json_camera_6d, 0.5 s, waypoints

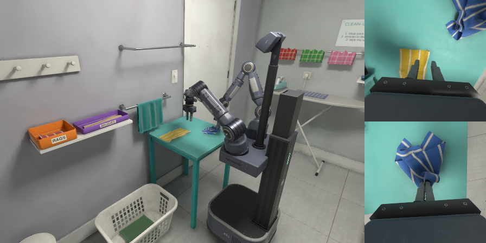R 303 46 1723, -11 86 49, 75 -26 61, 2. L 59 -20 1728, -1 92 40, 75 27 -61, 31. Base. Camera 796, 1 -92 -40
{"right": {"position": [0.303, 0.046, 1.723], "rotation": [-0.652, -0.435, 0.621, 0.751, -0.257, 0.608], "gripper": 0.002}, "left": {"position": [0.059, -0.020, 1.728], "rotation": [0.666, -0.293, 0.686, 0.746, 0.270, -0.608], "gripper": 0.031}, "base": [0.000, 0.000, 0.000]}

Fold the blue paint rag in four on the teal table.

{"right": {"position": [0.306, 0.052, 1.723], "rotation": [-0.651, -0.436, 0.622, 0.752, -0.256, 0.607], "gripper": 0.012}, "left": {"position": [0.059, -0.020, 1.728], "rotation": [0.666, -0.294, 0.686, 0.746, 0.270, -0.608], "gripper": 0.031}, "base": [0.000, -0.001, 0.000]}
